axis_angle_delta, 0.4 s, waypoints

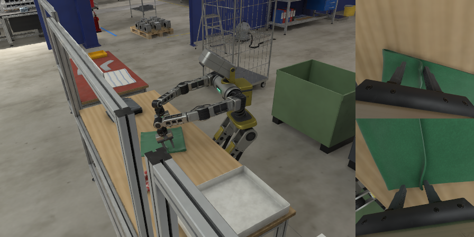R 525 -8 843, -26 2 -96, 96 -12 -26, 46. L 558 254 842, -26 3 -97, 96 -11 -26, 46. Base. Camera 785 1776 1977, -17 -84 -51, -97 23 -6

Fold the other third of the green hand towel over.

right position: 0.6 0.0 2.3
left position: 0.6 -0.1 2.3
base: 0.0 0.0 0.0
